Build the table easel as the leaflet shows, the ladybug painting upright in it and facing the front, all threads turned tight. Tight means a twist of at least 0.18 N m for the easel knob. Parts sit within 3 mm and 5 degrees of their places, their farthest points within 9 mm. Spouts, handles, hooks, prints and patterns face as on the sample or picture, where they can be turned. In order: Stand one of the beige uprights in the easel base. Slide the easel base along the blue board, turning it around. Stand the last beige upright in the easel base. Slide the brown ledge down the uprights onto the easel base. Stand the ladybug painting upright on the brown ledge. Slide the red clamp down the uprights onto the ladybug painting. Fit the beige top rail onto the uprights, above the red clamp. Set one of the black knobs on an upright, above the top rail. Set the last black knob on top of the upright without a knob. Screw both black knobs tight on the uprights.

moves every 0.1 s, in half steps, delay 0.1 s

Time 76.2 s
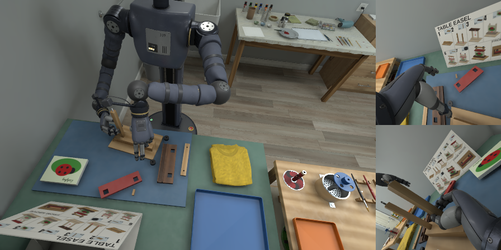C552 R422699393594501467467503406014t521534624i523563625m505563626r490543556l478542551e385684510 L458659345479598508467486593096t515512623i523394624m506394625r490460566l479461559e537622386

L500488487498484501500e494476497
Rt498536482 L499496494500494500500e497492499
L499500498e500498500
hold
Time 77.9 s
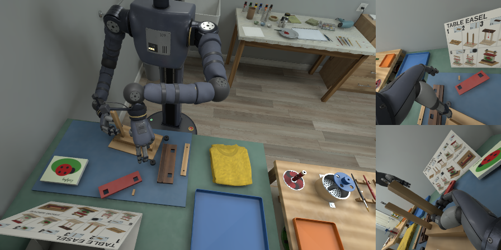C552 R422699394594502467467503406014t520534624i523563625m505563626r490543556l478542551e385684510 L459663344478597507453483587096t515512623i523394624m506394625r490460566l479461559e535620386

L545636512517436486500e472532504
L557638517513430482500e472536506
L568632520507428478500e472534506
L571614523501430477500e474530507
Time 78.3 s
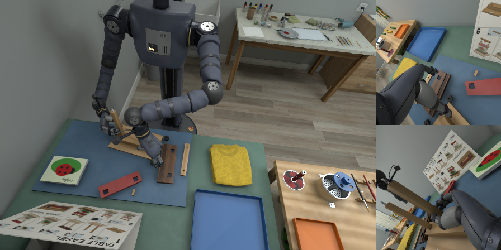C552 R422699393594502467467503406014t520534624i523563625m505563626r490543556l478542551e385684510 L468690347482598510419480555096t515512623i523394624m506394625r490460566l479461559e529626387

L568594520494440476500e477528508
L556568515491452480500e480524506
L541546512493468483500e488520507
Rt497536482i497481493m500480490 L522522507497482490500e493508504
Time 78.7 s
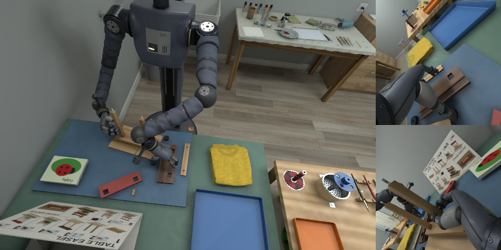C552 R422699393594501467467503406014t520534624i523563625m505563626r490543556l478542551e385684510 L483711351496600502401496514096t515512623i523394624m506394625r490460566l479461559e525632388

L507508501
hold
Rm499482491
hold
